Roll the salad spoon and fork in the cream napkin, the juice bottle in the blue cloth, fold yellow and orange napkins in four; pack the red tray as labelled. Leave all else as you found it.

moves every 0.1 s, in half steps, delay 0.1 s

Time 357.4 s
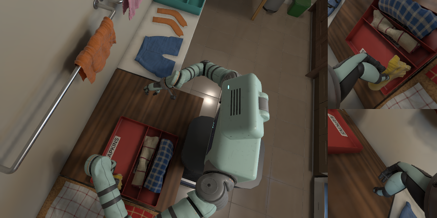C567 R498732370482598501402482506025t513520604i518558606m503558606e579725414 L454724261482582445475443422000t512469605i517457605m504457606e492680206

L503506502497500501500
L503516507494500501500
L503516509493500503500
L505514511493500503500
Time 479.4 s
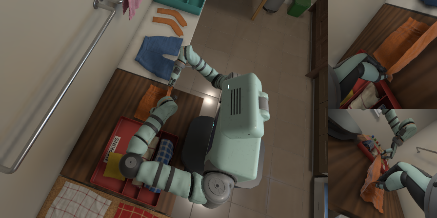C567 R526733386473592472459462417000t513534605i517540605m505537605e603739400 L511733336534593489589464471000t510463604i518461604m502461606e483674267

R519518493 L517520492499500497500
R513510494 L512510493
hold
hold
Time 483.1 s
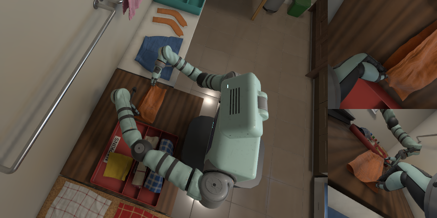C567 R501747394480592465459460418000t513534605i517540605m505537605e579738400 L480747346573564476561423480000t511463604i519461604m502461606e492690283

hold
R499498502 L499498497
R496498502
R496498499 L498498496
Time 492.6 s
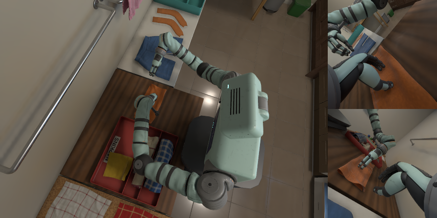C567 R501732404480592465459460418023t513522604i517557605m503557606e578728411 L501751364500600499462499407044t512489604i518433605m503432605e493708271

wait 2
L501500496
hold
L501500498
hold
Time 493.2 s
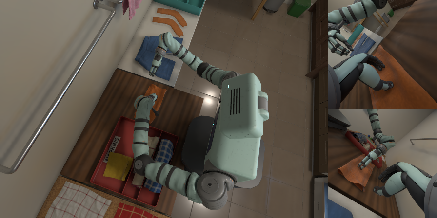C567 R501732404480592465459460418023t513522604i517557605m503557606e578728411 L501752364500600500462500407044t512489604i518432605m503433605e494709271

hold
L499502497
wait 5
Lm500499500
hold
hold
Lt500494500i500506500m500505500
Lt500488500i500511500m500511500
Lt500488500i500512500m500512500
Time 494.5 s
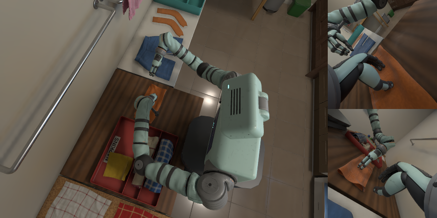C567 R501732404480592465459460418023t513522604i517557605m503557606e577728411 L501752364500600500462500407043t513488604i518433605m503433605e494709271

L502502497t500489500i500512500m500512500
Lt500499500i500503500m500501500
Lt501494499i500506499m500502500
Lt501489497i499509498m500503499
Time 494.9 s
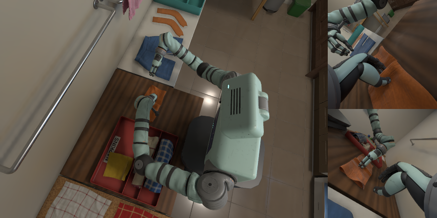C567 R501732404480592465459460418023t513522604i517557605m503557606e577728411 L502752364500600500463500407019t513476604i518444606m503446605e494709271

Lt501487496i499510497
Lt501490497m500504499
Li500505498m500503499
L499502497
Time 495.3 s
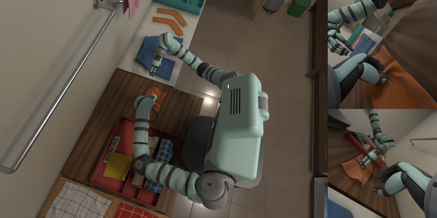C567 R501732404480592465459460418023t513522604i517557605m503557606e577728411 L501752364500600500463500407006t513468602i517451604m504448604e494709271

Lt500496499i500504499m500502500
hold
L501502498
Lt500495499i500505499m500502500
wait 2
Lt500496499
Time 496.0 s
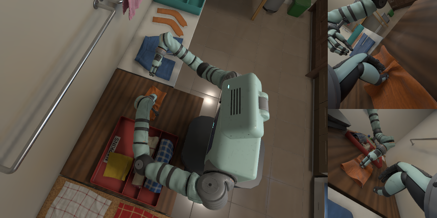C567 R501732404480592465459460418023t513522604i517557605m503557606e577727411 L501752364500600500463500407002t514467602i517453604m504451604e494709271

Lt500498499i500503499m500501500
Lt499500500i500502500
Lt499501501i500501500m500500501
Lt499502501m500499501
Lt499502501i500499501
hold
Lt499502501
hold
Lt500499500i501500500m500500501
L501502496t500495499i500503499m500502500
Lt501490497i500506498m500503499
Li499507498m500504499
L502500497t501490497
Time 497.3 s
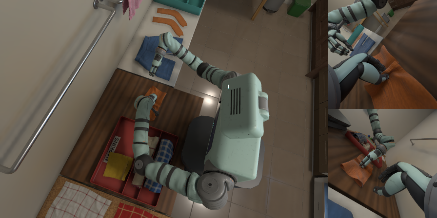C567 R501732404480592465459460418023t513522604i517557605m503557606e577728411 L501752364500600500463500407002t513467603i518454604m504453604e494709271

Lt501490496
Li500507497m500503499
Lt501489496
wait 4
L501492498
L501486498
L501482498
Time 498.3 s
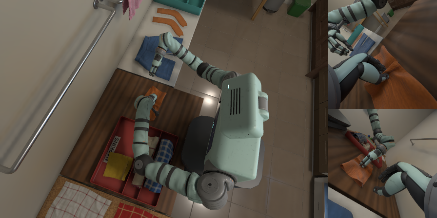C567 R501732404480592465459460418023t513522604i517557605m503557606e578728411 L501751364500600499463499407000t513467603i518454604m503454604e494709271

L502480497
L502478497
L502476497499498502500
L501476498
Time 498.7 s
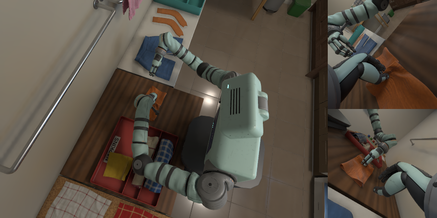C567 R501732404480592465459460418023t513522604i517557605m503557606e578728411 L501748364500600499463499407000t513467604i518454604m503454604e493707271

L501476498500500500500
L499476497
L501476496
L502474497
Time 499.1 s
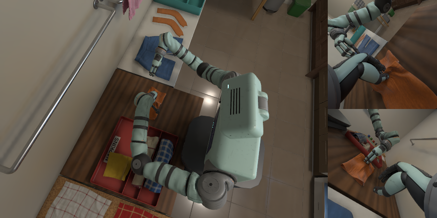C567 R501732404480592465459460418023t513522604i517557605m503557606e578728411 L501743364499600499463499407000t513467604i518454604m503454604e491704271

L501472498
L501470498
L501470498
L501470498
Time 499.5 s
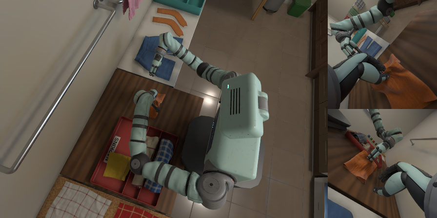C567 R501732404480592465459460418023t513522604i517557605m503557606e578728411 L501737364499600499463499407000t513467604i518454604m503454604e490700271

L501468498
L502468497
L502468497
L501466498
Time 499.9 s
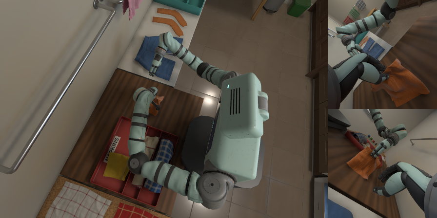C567 R501732404480592465459460418023t513522604i517557605m503557606e578728411 L501731364499600499463499407000t513467604i518454604m503454604e489697271

L499466497
L499468497500498500500
L499468494
L497466493500496500500
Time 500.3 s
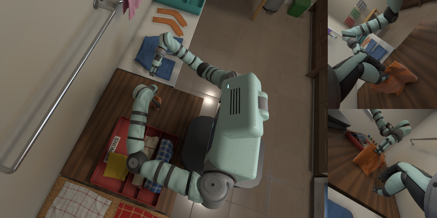C567 R501732404480592465459460418023t513522604i517557605m503557606e578728411 L501724364499600499464499407000t513467604i518454604m503454604e487692272

L496464492501494498500
L493464488
L490464486500496500500
L490464486502494501500
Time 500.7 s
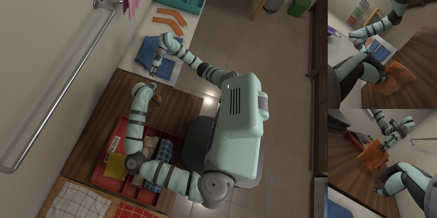C567 R501732404480592465459460418023t513522604i517557605m503557606e578728411 L500718363500600499466499406000t513467604i518454604m503454604e486688270

L490466486
L494478491500498500500
hold
hold
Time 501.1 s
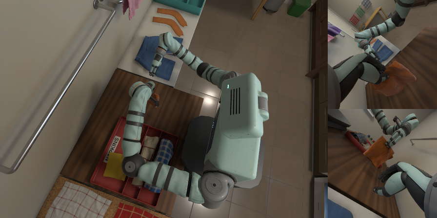C567 R501732404480592465459460418023t513522604i517557605m503557606e578728411 L497711361500600500469500405000t513467604i518454604m503454604e484684268

hold
L502498497
hold
L502498497
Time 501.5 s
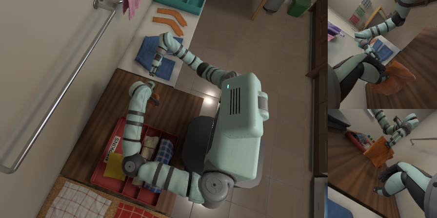C567 R501732404480592465459460418023t513522604i517557605m503557606e578728411 L497711361500600500470500405000t513467604i518454604m503454604e484684268

L502498497
hold
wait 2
L489494481497500501500
L475490465493500503500
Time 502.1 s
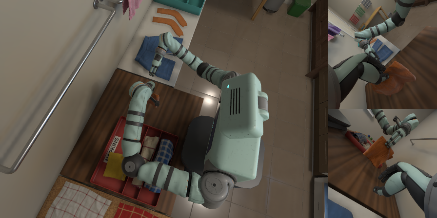C567 R501732404480592465459460418023t513522604i517557605m503557606e578728411 L497711360500600499470499405000t513467604i518454604m503454604e484684268

L473490458492500504500
L473490458492500502500
L473492458492500502500
L474494459491500503500
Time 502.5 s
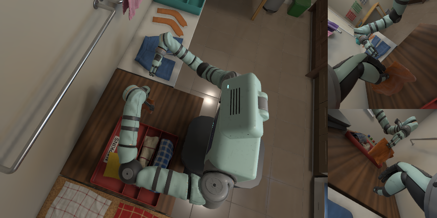C567 R501732404480592465459460418023t513522604i517557605m503557606e578728411 L490710351498600493470493405000t513467604i518454604m503454604e482681262

L476494460491500503500
L477494459492500502500
L478494457492500502500
L481496456491500503500
